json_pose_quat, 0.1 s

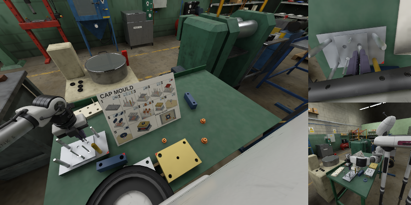R 610 171 110, 0 1 -100, 11 -99 -1, 5. Base. Head -26 47. Camera 242 -35 605, 62 -30 -73, -43 -90 0
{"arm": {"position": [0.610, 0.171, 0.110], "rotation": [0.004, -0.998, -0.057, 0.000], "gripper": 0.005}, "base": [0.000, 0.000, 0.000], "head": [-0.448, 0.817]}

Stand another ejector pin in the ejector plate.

{"arm": {"position": [0.610, 0.172, 0.107], "gripper": 0.000}}
